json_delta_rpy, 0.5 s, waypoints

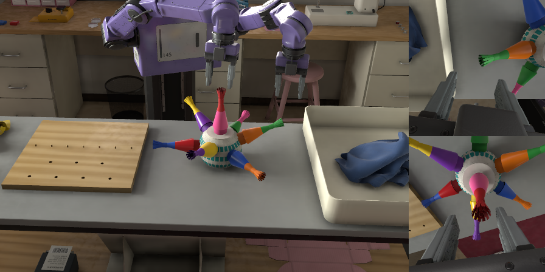R 597 -3 290, 14 -11 -98, 53 85 -2, 56. L 654 205 255, 0 0 -100, -51 -86 0, 58. Base. Camera 1866 -440 940, -81 25 -53, 29 96 0

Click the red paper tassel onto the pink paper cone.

{"right": {"position": {"x": -21.6, "y": -105.8, "z": -1.1}}, "left": {"position": {"x": -0.3, "y": -0.7, "z": 0.3}}}
